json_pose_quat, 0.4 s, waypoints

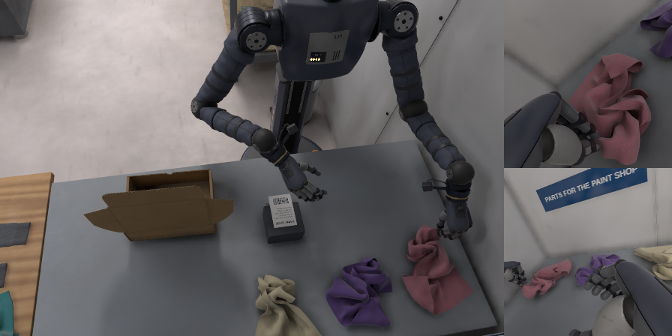R 479 -73 191, 11 82 -56, 99 -6 9, 57, tips 15 10 124, 21 83 125, 4 83 125, -13 83 122, -27 86 109. L 653 315 74, 5 0 -100, -100 1 -5, 0, tips 16 -40 125, 23 -51 126, 4 -50 125, -12 -47 122, -27 -49 109. Base. Camera 956 -385 1196, -48 10 -87, 15 99 3
{"right": {"position": [0.479, -0.073, 0.191], "rotation": [0.287, -0.630, -0.621, -0.367], "gripper": 0.057, "thumb": [0.015, 0.010, 0.124], "index": [0.021, 0.083, 0.125], "middle": [0.004, 0.083, 0.125], "ring": [-0.013, 0.083, 0.122], "little": [-0.027, 0.086, 0.109]}, "left": {"position": [0.653, 0.315, 0.074], "rotation": [0.019, -0.703, 0.711, -0.017], "gripper": 0.000, "thumb": [0.016, -0.040, 0.125], "index": [0.023, -0.051, 0.126], "middle": [0.004, -0.050, 0.125], "ring": [-0.012, -0.047, 0.122], "little": [-0.027, -0.049, 0.109]}, "base": [0.000, 0.000, 0.000]}

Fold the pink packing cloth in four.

{"right": {"thumb": [0.015, 0.011, 0.124], "little": [-0.028, 0.085, 0.109]}, "left": {"position": [0.650, 0.313, 0.108], "rotation": [0.027, -0.703, 0.711, -0.025], "thumb": [0.020, -0.076, 0.106], "index": [0.018, -0.030, 0.116], "middle": [0.005, -0.042, 0.120], "ring": [-0.012, -0.048, 0.122]}}
